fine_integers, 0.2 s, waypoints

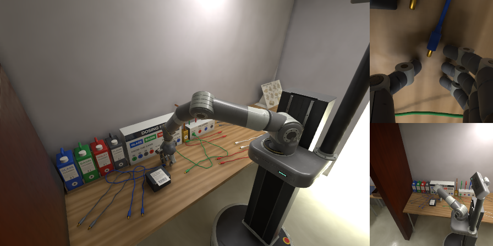R 375 -543 27, 1 -8 -100, 3 -100 8, 33, tips 0 -29 176, 30 27 178, 0 27 178, -30 27 178. Base. Camera 800 276 841, -50 -72 -48, -82 58 -1
37488,-54265,2673,30581,484,123,3293,0,-2890,17596,3034,2699,17832,0,2733,17783,-3034,2686,17811,0,0,0

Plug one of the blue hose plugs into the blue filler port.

37567,-54368,2681,30580,483,126,3337,0,-2903,17579,3034,2740,17828,0,2811,17781,-3034,2719,17808,64,0,-2
